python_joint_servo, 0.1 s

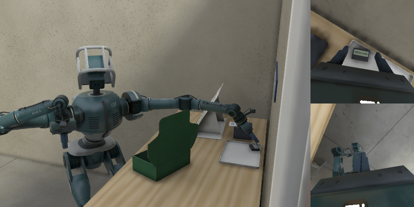R joints 116 71 -84 129 117 -108 63, 301 -271 169, 1 0 -100, 0 -100 0, 0. L joints 93 63 -93 41 67 -61 42, 547 735 72, 33 52 -79, 84 -54 0, 80. Torso joints 247. Base. Camera 1664 -602 768, -82 50 -28, 52 85 -1
right.servo_j([2.027, 1.237, -1.458, 2.258, 2.043, -1.881, 1.107])
right.gripper.move(0.000)
left.servo_j([1.630, 1.102, -1.628, 0.722, 1.169, -1.062, 0.730])
left.gripper.move(0.080)
torso.move(0.247)
base.move(0.000, 0.000, 0.000)

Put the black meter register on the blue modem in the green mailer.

right.gripper.move(0.005)
left.servo_j([1.559, 1.100, -1.621, 0.720, 1.179, -1.003, 0.752])
